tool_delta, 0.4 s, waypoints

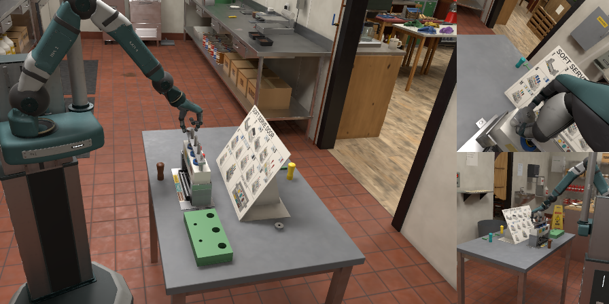R -97 661 1357, 1 100 1, 92 -2 39, 20, tips 17 19 124, 16 66 126, 6 43 73. Base. Camera 1714, 4 49 87, 100 -7 0

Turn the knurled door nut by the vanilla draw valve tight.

R500500500500500500488t483509500i515492499m500500500 B500500500
